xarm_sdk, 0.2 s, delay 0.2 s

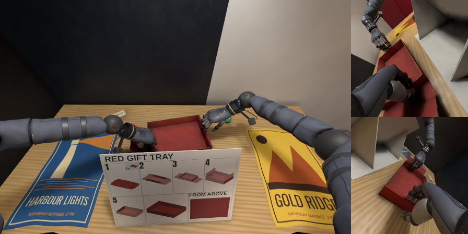R 544 -175 865, -2 20 -98, -17 96 20, 32, tips 16 23 124, 21 70 125, 4 70 124, -12 70 121, -27 72 109. L 449 128 840, 0 0 -100, -17 98 0, 0, tips 15 -40 124, 21 -55 126, 3 -53 126, -12 -52 122, -27 -50 109. Base. Head 0 49. Camera 125 1 1441, 66 0 -75, 0 -100 0
right.set_servo_cartesian([544.2, -175.4, 865.2, 168.6, 0.8, -170.0])
right.set_gripper_position(280)
right.move_thumb(15.5, 23.3, 124.5)
right.move_index(21.1, 70.3, 124.9)
right.move_middle(4.1, 69.5, 124.5)
right.move_ring(-12.3, 70.0, 121.3)
right.move_little(-27.3, 72.4, 109.5)
left.set_servo_cartesian([449.1, 127.7, 839.6, -180.0, 0.3, -170.0])
left.set_gripper_position(0)
left.move_thumb(15.1, -39.8, 123.9)
left.move_index(20.8, -54.7, 125.5)
left.move_middle(3.4, -53.3, 125.9)
left.move_ring(-11.9, -52.0, 122.3)
left.move_little(-27.3, -49.7, 109.4)
base.move(0.0, 0.0, 0.0)
head.move(-0.1, 48.8)

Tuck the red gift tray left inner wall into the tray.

right.set_servo_cartesian([544.2, -177.1, 856.1, 169.9, 0.1, -170.2])
right.set_gripper_position(296)
right.move_thumb(15.4, 23.4, 124.5)
right.move_index(21.1, 70.1, 125.8)
right.move_middle(3.2, 73.7, 129.3)
right.move_ring(-12.2, 69.8, 121.3)
right.move_little(-27.4, 72.5, 109.5)
left.set_servo_cartesian([454.9, 128.5, 855.5, -178.5, -0.1, -169.6])
left.set_gripper_position(136)
left.move_thumb(15.0, -28.7, 124.0)
left.move_index(20.2, -65.6, 125.7)
left.move_middle(3.6, -66.1, 125.9)
left.move_ring(-11.9, -64.7, 122.2)
left.move_little(-27.1, -66.3, 109.3)
base.move(-0.1, 0.0, 0.0)
head.move(-0.1, 49.0)
